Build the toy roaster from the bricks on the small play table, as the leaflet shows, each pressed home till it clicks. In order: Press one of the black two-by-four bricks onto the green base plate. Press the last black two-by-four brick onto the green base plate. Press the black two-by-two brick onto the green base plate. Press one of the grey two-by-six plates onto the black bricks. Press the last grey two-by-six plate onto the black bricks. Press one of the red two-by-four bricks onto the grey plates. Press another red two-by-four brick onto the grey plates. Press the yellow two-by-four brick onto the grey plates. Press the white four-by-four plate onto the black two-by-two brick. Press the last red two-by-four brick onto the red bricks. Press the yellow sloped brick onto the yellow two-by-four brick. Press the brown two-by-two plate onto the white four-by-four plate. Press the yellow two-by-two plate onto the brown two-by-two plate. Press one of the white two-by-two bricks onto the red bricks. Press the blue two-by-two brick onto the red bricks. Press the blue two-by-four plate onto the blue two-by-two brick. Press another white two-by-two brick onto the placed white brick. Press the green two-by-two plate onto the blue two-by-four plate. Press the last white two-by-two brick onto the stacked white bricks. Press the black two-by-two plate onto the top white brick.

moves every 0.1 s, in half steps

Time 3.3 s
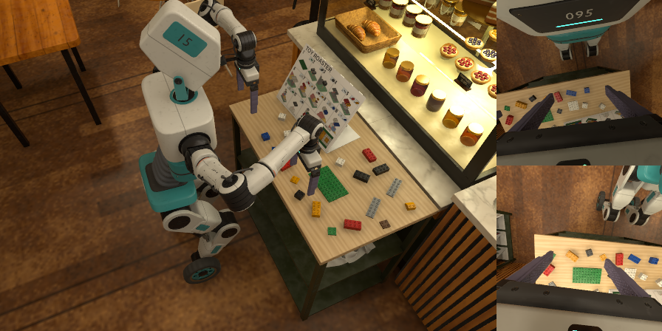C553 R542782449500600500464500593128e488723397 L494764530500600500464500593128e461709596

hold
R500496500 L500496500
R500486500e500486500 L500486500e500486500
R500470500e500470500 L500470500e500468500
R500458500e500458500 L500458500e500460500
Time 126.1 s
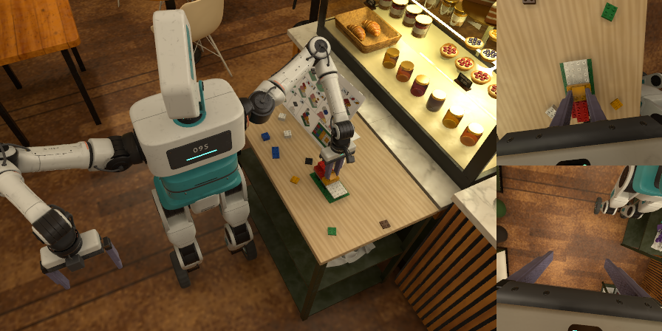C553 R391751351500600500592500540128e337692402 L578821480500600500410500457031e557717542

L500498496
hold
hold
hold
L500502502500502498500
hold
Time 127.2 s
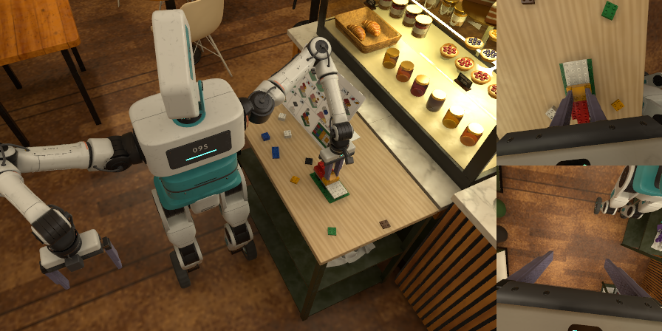C553 R391751351500600500592500540128e337692402 L578823480501600500409501458031e558717542

L500516500
L500516500
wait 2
L500508500
L500500500500500500513
L500498500
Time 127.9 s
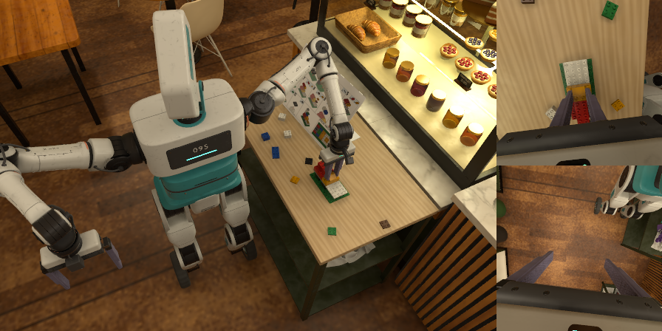C553 R391751351500600500592500540128e337692402 L578823480501600500409501458031e558717542

hold
hold
hold
hold
L500498500
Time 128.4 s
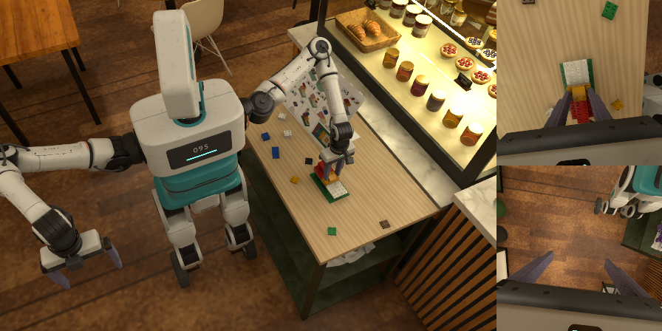C553 R391751351500600500592500540128e337692402 L578823480501600500409501458044e557717542

L500482500
L505468494500500500508
L529474471500502500500e517516486
L555490445500504502500e546532460
L569506432500506502500e558534443
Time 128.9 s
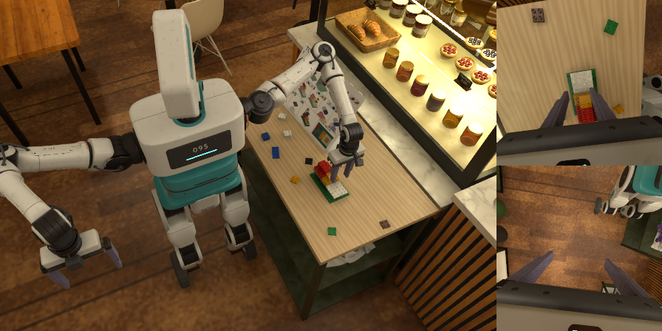C553 R391751351500600500592500540128e337692402 L587818472500600500408500460052e561720539

L569514428500506500500e556532437
L567514428500504498500e553534431
L569514430500504498500e545530430
L569514430500506498500e541530429
L569514430500506498500
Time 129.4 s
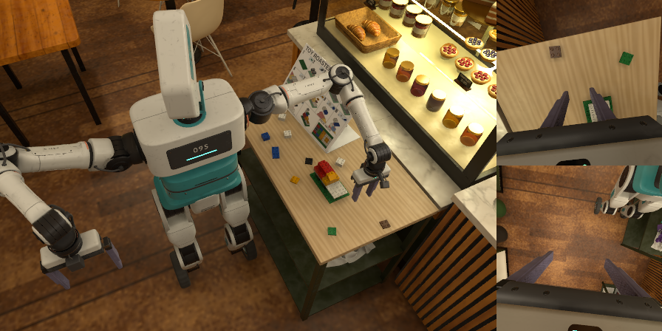C553 R391751351500600500592500540128e337692402 L606822452499600501406499465052e575729519

L571512430498506498500
L569512432
L564512436500504498500
L560512441500506496500
L546512456
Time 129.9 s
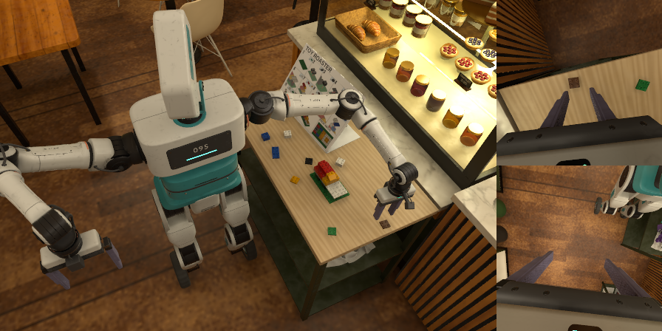C553 R391751351500600500592500540128e337692402 L623825435499600500405499469052e582738496

L533512473498502498500
L517506488
L506502497500500498500
hold
hold
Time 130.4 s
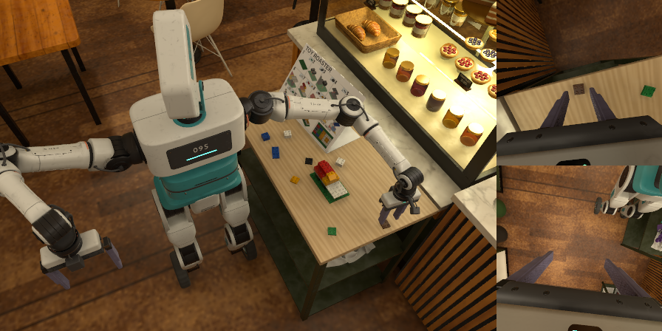C553 R391751351500600500592500540128e337692402 L626826432500600500405500470052e582740490

L500518502
L500536504
L500540502
L502532500
L502524500
